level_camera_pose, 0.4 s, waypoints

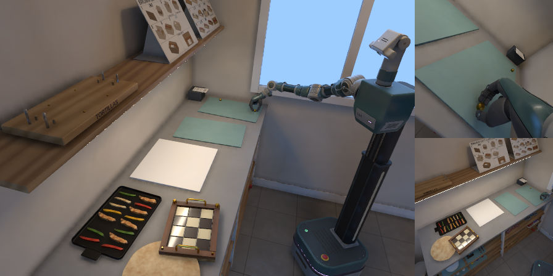R 392 985 1976, 0 100 -1, -98 0 20, 17, tips 15 30 125, 24 63 126, 6 62 126, -10 40 66, -21 39 59. Base. Camera 1009, 2 53 84, 100 -3 0
R598746744500600499402500520017t500500500i500500500m500500500r500500500l500500500 B500500500

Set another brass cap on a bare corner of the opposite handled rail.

R598747744500600499402500520000t500509498i499494499m500495499r500500499l500500499
